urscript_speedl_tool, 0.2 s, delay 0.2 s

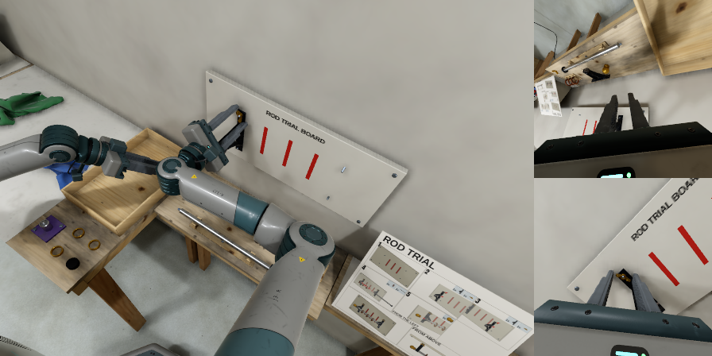R -3 571 642, 52 0 86, 52 79 -32, 44. L -215 727 559, 74 61 28, -51 23 83, 25. Base. Camera 951, 11 79 60, 99 -14 0

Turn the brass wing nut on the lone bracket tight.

speedl(in_tool([0.002, -0.001, 0.002, -0.03, 0.02, -1.41]), a=5) # right
rq_move(240) # right
speedl(in_tool([0.072, 0.021, -0.011, -0.36, 0.38, 0.09]), a=5) # left
rq_move(206) # left
set_base([0.000, 0.000, 0.00])
